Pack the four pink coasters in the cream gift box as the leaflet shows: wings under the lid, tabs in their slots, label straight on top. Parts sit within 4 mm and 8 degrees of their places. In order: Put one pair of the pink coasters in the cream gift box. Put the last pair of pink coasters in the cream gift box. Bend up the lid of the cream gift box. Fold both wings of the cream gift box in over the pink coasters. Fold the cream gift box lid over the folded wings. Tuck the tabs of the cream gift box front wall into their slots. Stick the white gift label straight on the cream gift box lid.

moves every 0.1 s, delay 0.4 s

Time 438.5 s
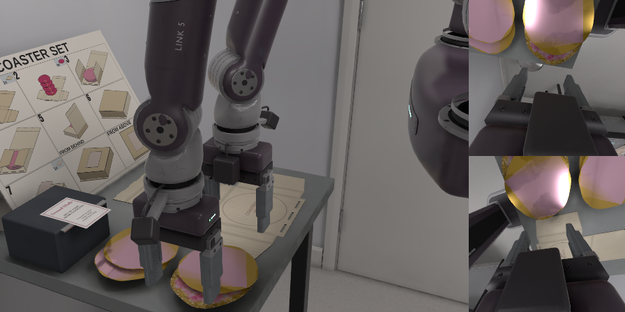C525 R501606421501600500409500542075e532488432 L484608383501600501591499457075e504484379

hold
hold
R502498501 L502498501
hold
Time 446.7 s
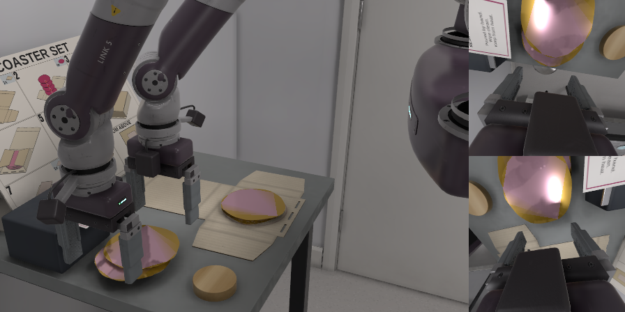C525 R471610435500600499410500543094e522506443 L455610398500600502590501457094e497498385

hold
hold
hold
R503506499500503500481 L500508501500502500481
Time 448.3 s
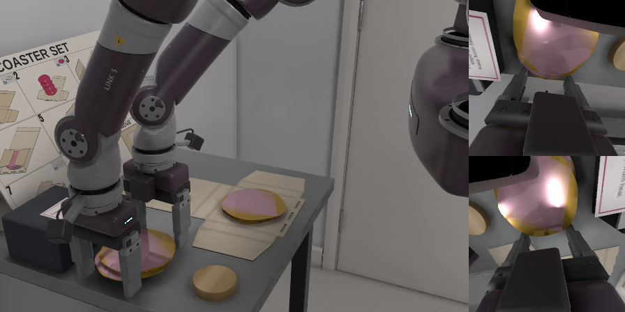C525 R469618429499600499412500548075e522516440 L456619401500600501589501454075e496506388

R496496494 L505498505
R498493496 L505495505
R501490499 L509492508
R506488504 L514490512
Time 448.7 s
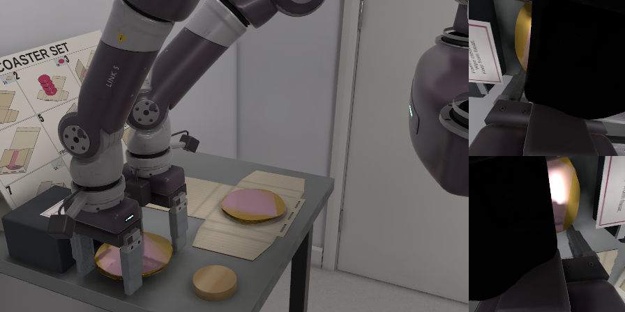C525 R468618427501600501411501546076e522519438 L455619402499600500588501452077e496506389

R512489509498500502500 L520492517501498499500
R517492514 L525496522
R522494519499500502500 L530499527501498499500
R525495522499500501500 L533499530501498499500
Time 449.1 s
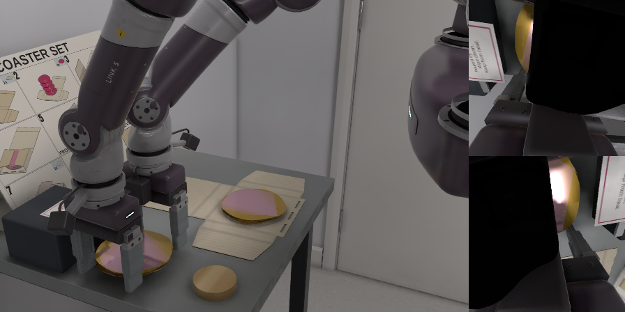C525 R468617427501600501412500547076e522516439 L456618402499600500588501453077e497504389

R528495525499499501500 L537499533501497499500
R530496527 L539499535501497499500
R532496528499499502500 L540499537501497499500
R533496529499499501500 L541499538501497499500
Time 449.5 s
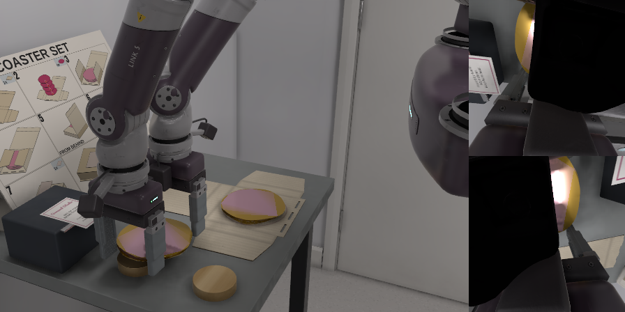C525 R477615435500600501411500545076e523506442 L464615409499600500589501454077e500499394

R532496529499499501500 L540499537502497499500
R531497527499499501500 L538499536502497499500
R528498525 L535499534502497499500
R526499523499500501500 L532500532
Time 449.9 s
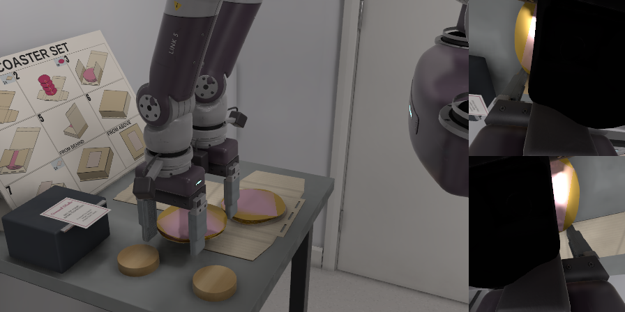C525 R491615447500600500410500543076e526498450 L479616422499600500590501456077e507496405

R522499519499500501500 L528500528502498499500
R518499515500500501500 L524500524
R512499509500500501500 L517499519502498500500
R506499504 L511498514
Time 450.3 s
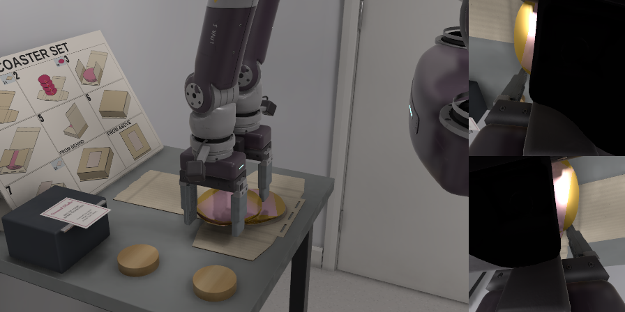C525 R503614459500600500409500540076e529492459 L492616433499600499591500459077e516495415

R501499500 L506498510
hold
hold
R497498496
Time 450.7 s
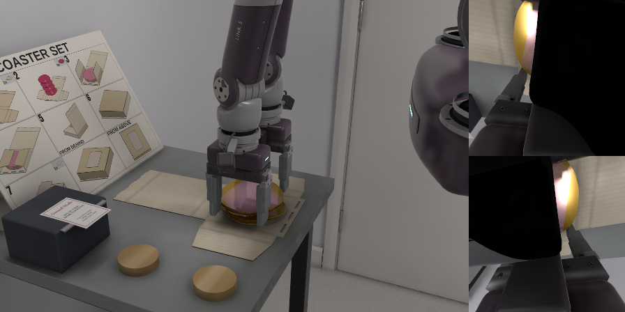C525 R514615469500600500408500539076e531491466 L504617442499600499592500461077e522496421

R497499496
R497504498e494504501 L501500508e500500499
R496508500e492508503 L500503509
R497507501 L499503507
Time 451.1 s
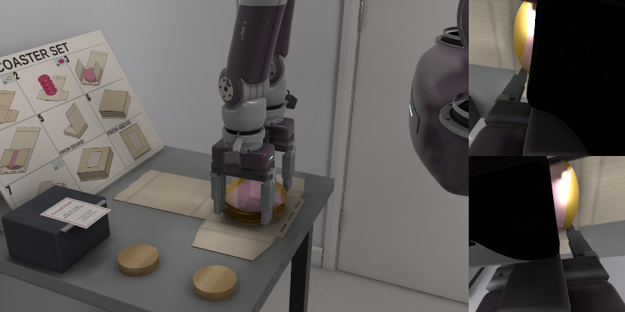C525 R515615470501600500408501538076e531491467 L505617443499600499592500461077e523496422

R499503501 L499501503
R500499500
L501498500
hold
